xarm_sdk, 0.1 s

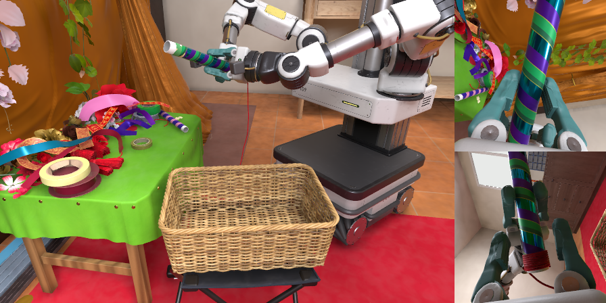R 551 -22 650, 56 80 22, 41 -4 -91, 50. L 602 0 671, 52 -85 2, -38 -21 90, 23. Camera 1022 670 847, -50 -73 -46, -82 57 -1
right.set_servo_cartesian([551.2, -22.4, 650.0, -76.5, -20.7, -40.0])
right.set_gripper_position(587)
left.set_servo_cartesian([601.9, 0.2, 671.1, 88.5, -26.0, 32.3])
left.set_gripper_position(266)

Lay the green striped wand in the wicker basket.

right.set_servo_cartesian([548.9, -25.8, 649.5, -76.4, -20.7, -40.0])
left.set_servo_cartesian([601.9, 0.1, 671.2, 88.5, -26.0, 32.3])
left.set_gripper_position(118)
